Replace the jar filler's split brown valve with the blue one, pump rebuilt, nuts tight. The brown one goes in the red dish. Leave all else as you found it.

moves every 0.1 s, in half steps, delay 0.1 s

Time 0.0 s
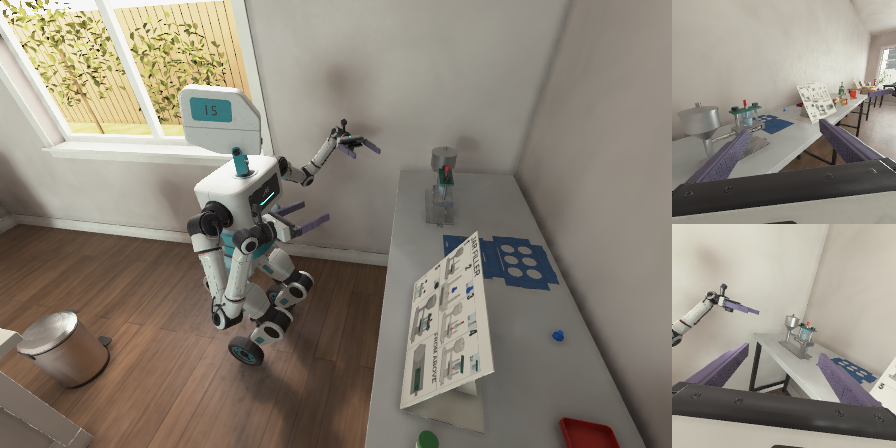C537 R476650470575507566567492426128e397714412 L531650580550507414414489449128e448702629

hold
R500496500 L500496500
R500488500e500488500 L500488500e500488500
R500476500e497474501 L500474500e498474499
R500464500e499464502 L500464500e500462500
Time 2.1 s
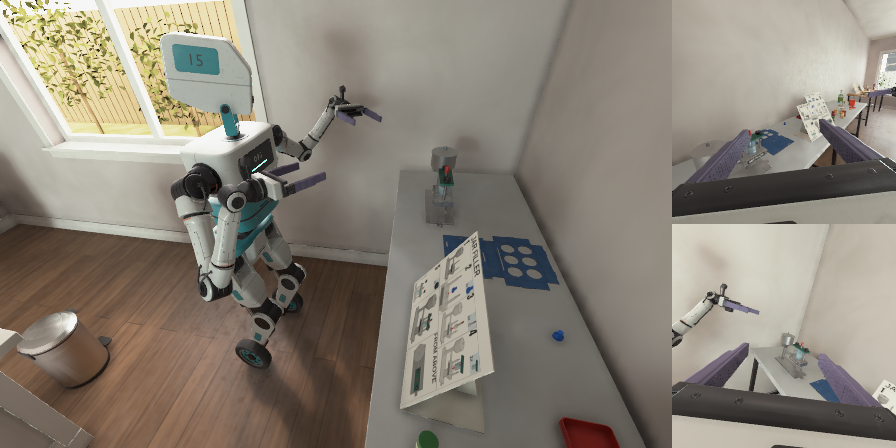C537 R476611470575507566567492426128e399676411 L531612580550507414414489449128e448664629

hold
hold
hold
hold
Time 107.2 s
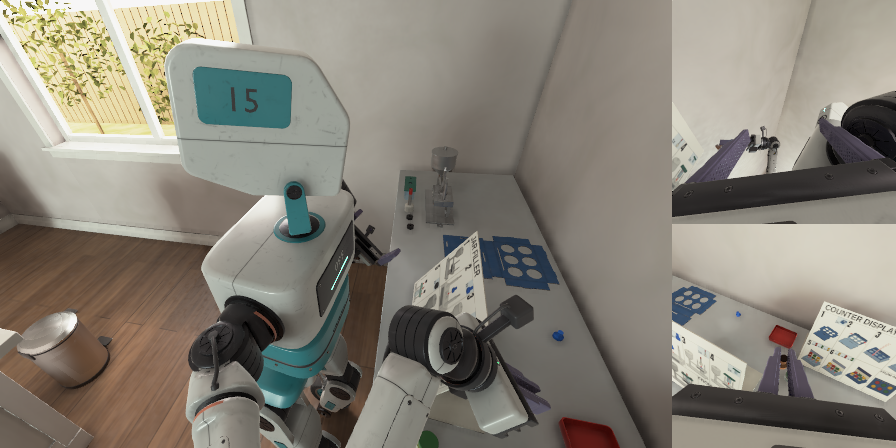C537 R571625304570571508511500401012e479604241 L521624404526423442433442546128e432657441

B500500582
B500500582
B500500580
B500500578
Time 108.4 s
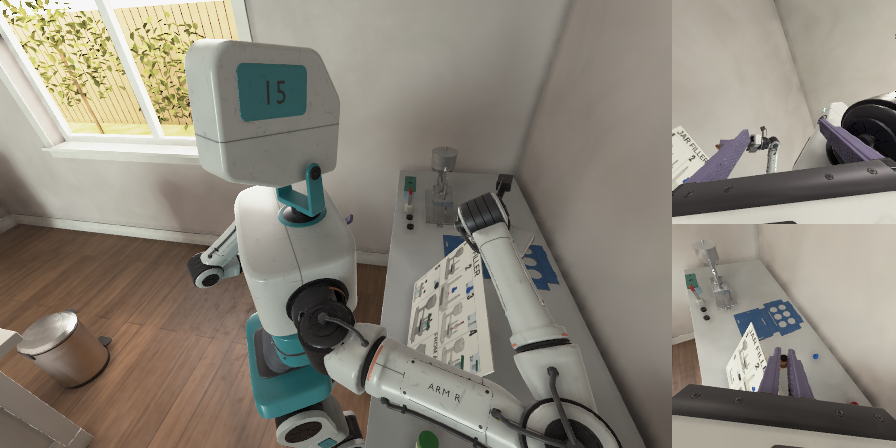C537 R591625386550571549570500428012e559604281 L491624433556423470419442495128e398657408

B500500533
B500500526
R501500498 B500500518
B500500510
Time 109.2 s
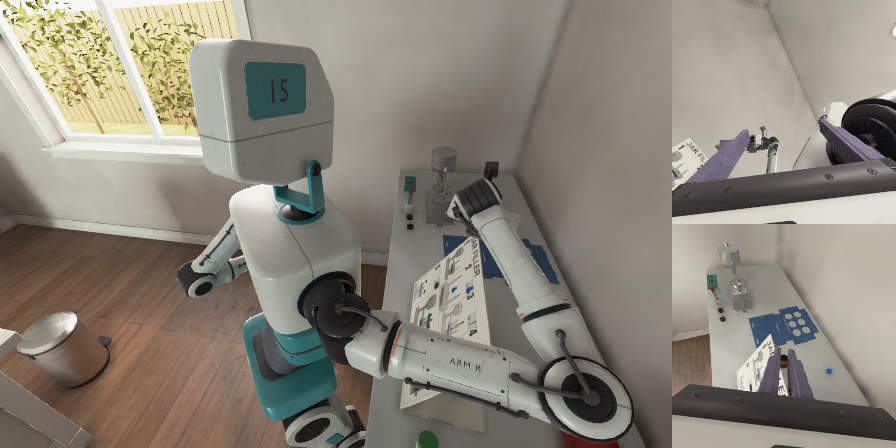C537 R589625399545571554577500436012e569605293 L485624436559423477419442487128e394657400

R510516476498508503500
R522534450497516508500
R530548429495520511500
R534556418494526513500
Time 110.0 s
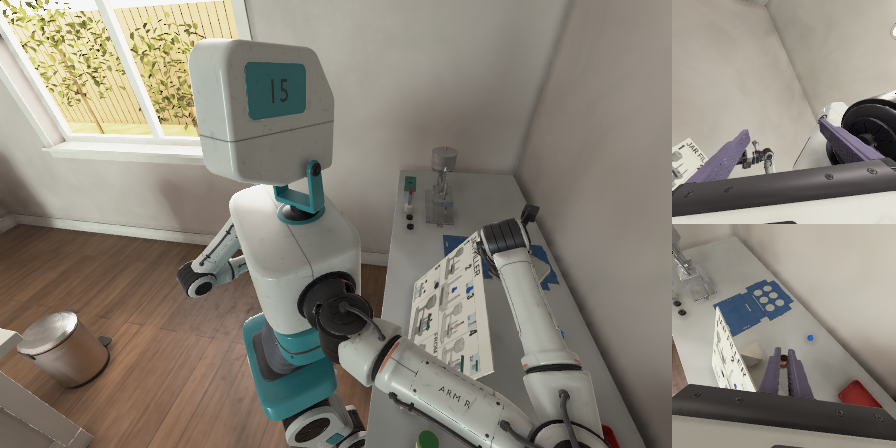C537 R601643372548579537555506417012e560611277 L485624436559423477419442487128e394657400

R536558412496530507500
R537558413494530506500
R537558413494530506500
R537558413495530504500
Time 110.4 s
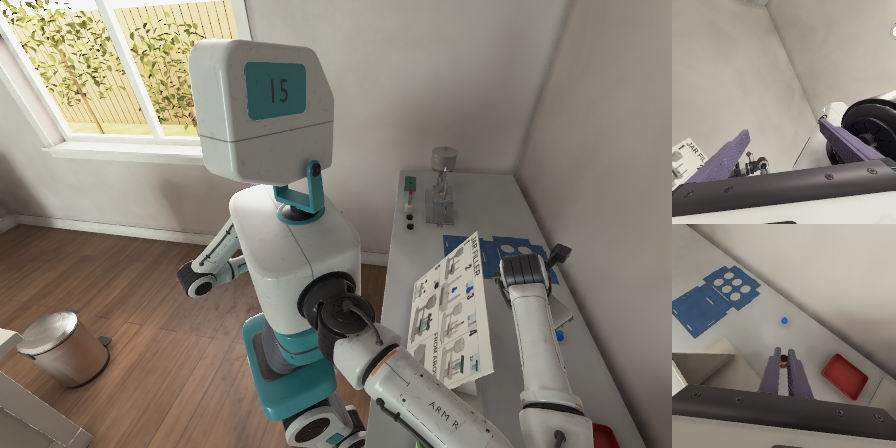C537 R609656353551583523535505406012e552614268 L485624436559423476419442487128e394657400

R536556412496530502500
R536556412496530502500
R536556414497530501500
R536556414496532500500
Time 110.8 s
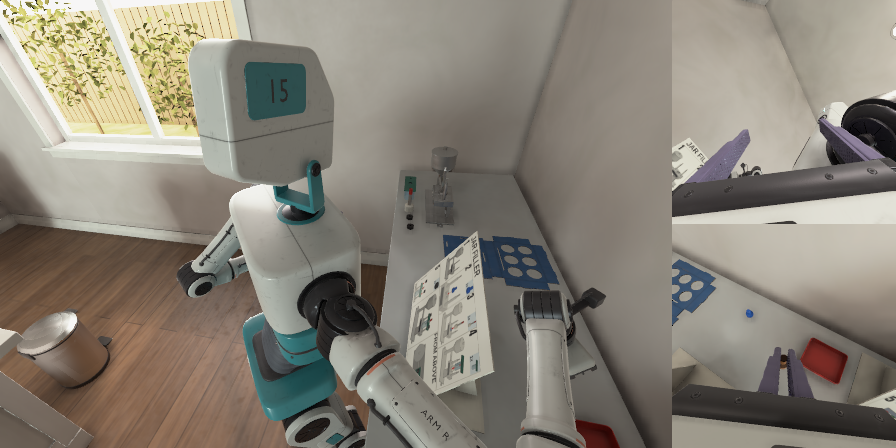C537 R618670331552585508510503401012e544615262 L485624436559423477419442487128e394657400

R536556412497532498500
R535554413498530496500
R531548423498526496500
R527540437498522496500
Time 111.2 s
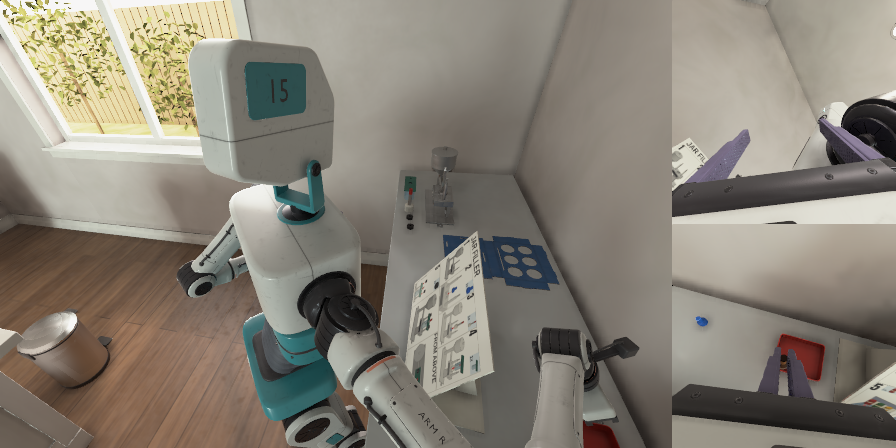C537 R625681314554584495489501401012e541616260 L485624436559423477419442487128e394657400

R518528455497516498500
R511518471498510499500
R508510484499506497500
R505506489
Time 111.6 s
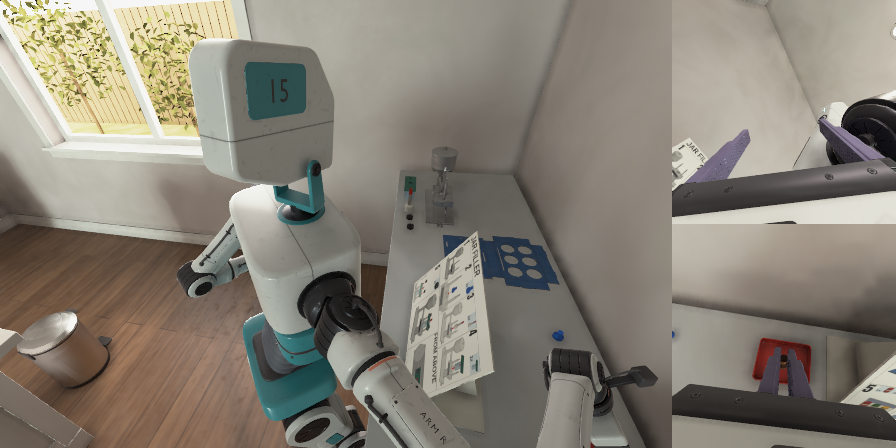C537 R629687306554583488479500402012e541616260 L485624436559423477419442487128e394657400

hold
hold
hold
R507524500
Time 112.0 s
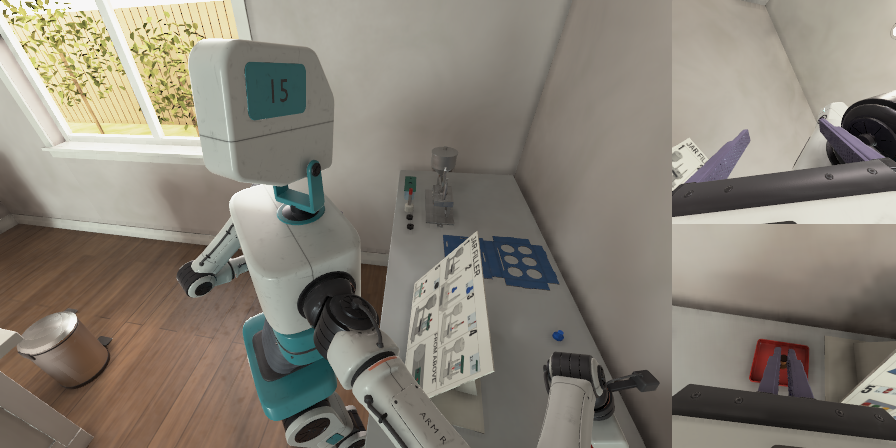C537 R629687304555583488478500402012e541616260 L485624436559423477419442487128e394657400

R514546499
R513554498
R504550500e517506511
R500538500
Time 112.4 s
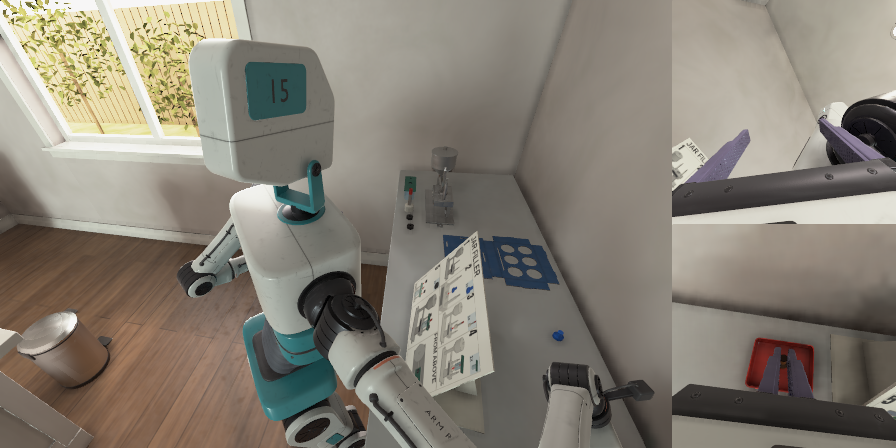C537 R631697304554583488478500402012e543619262 L485624436559423477419442487128e394657400

R502524501500500500500
R498518499
R500510500500500500520
hold
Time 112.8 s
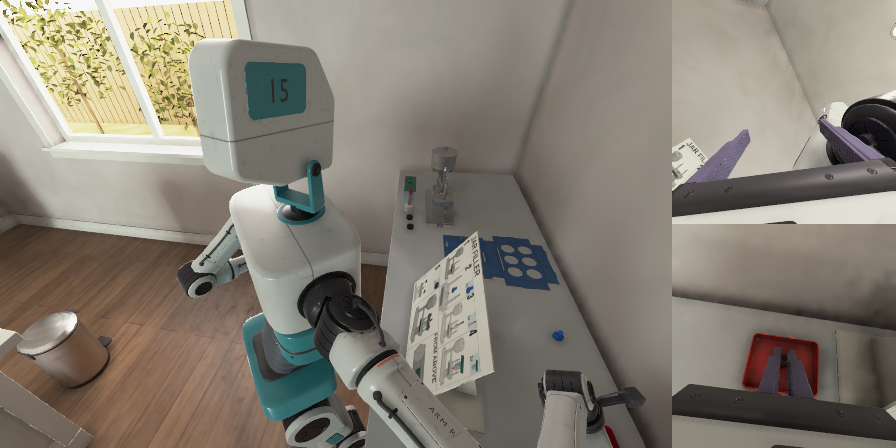C537 R631702304554583488478500402012e545619263 L485624436559423477419442487128e394657400

R500502500
hold
hold
hold
hold
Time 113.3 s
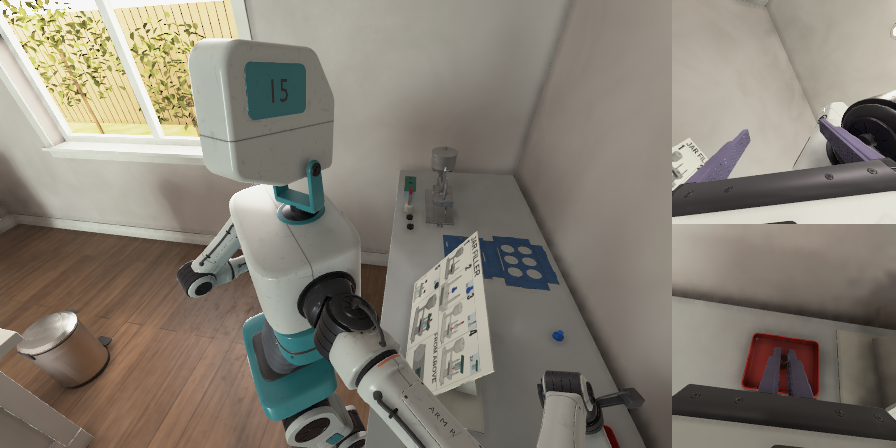C537 R631702304554583488478500402013e545619263 L485624436559423477419442487128e394657400

hold
hold
hold
R500470500
R501440503
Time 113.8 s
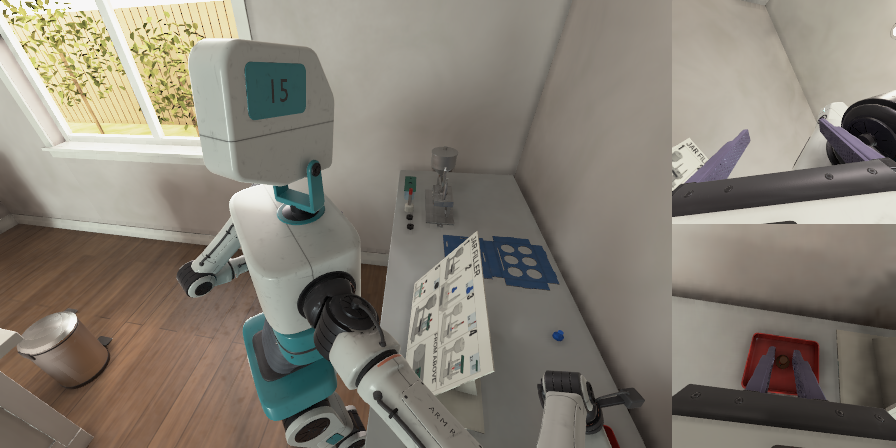C537 R631700304554583487478500403032e544619263 L485624436559423477419442487128e394657400

R506434525502490501500
R514446546502480504500
R518468563502474504500
R519488573503470502500
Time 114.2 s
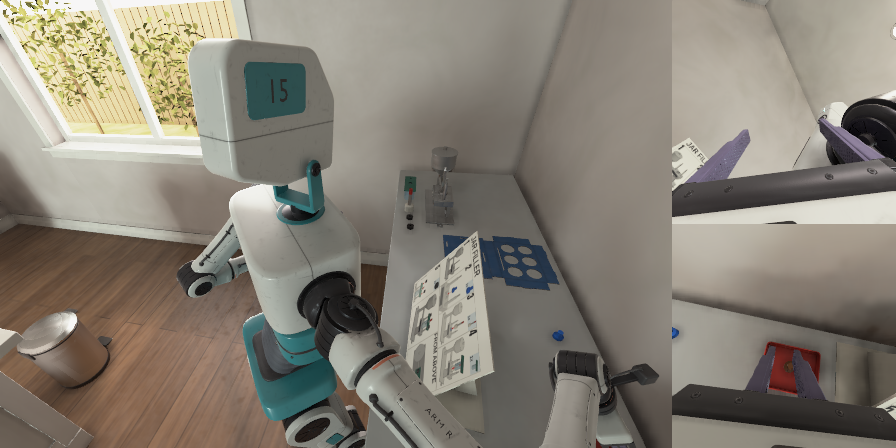C537 R634689313554584496490501400032e545618263 L485624436559423477419442487128e394657400

R521498576503470499500
R521502576503468499500
R521504576503468499500
R519504575504468498500
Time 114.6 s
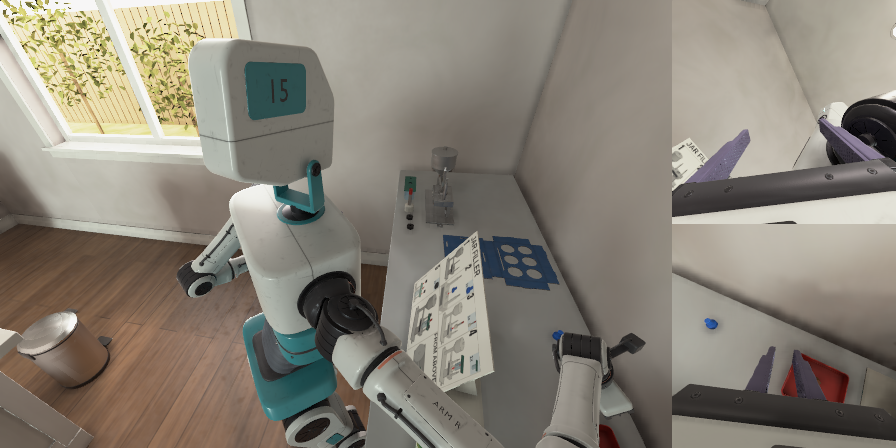C537 R638689328553584508512503401032e550619267 L485624436559423477419442487128e394657400

R518504577505468496500
R521504576503468495500
R521504576504470493500e528506531
R519504575505470491500
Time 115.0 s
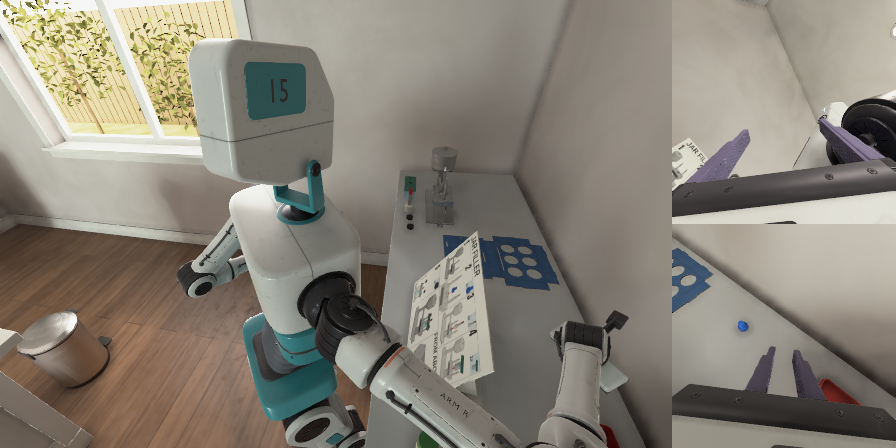C537 R642689345552582523535504407032e556622273 L485624436559423477419442487128e394657400

R519502575505470491500
R519504575504470490500
R519504575505470489500
R519504573506472487500
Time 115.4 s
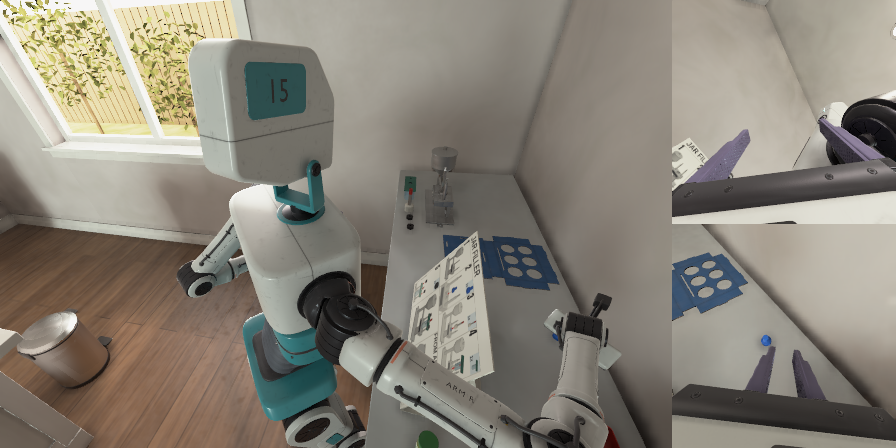C537 R646690362550578538556504417032e562624281 L485624436559423477419442487128e394657400

R518502565506474487500
R515502556505478489500
R511500540503486492500
R506500525501492494500
